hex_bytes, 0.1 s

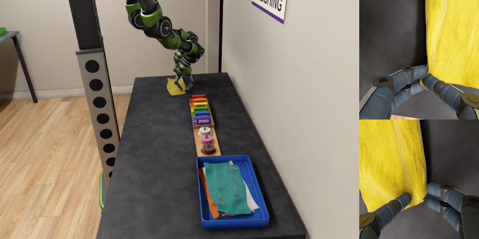R -5 710 1576, 0 100 0, 100 0 8, 20, tips 0 -19 145, 12 19 146, -12 18 147. L -12 705 1763, 6 99 -14, -100 5 -8, 0, tips 0 12 142, 12 2 145, -12 1 143. Base. Camera 737, -2 50 86, 100 5 0

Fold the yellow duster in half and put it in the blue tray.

7FF7FE7E4800800800CD68007D980080082080080081F800800800800800800800FFF800800800800800800800800800800800800
